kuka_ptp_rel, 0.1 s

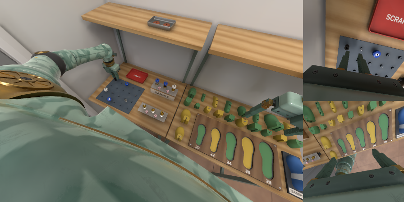R joints 98 55 -93 117 127 -108 96, 405 -242 292, 0 0 -100, 0 -100 0, 110. L joints 41 65 -56 64 101 -81 25, 413 564 62, 0 0 -100, 11 -99 0, 26. Torso joints 434. Base. Head 32 59. Camera 94 37 630, 43 27 -86, 54 -84 0

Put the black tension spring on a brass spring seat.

L: PTP_REL {A1 0.29, A2 -0.87, A3 0.31, A4 -2.49, A5 -0.01, A6 0.12, A7 -1.89}
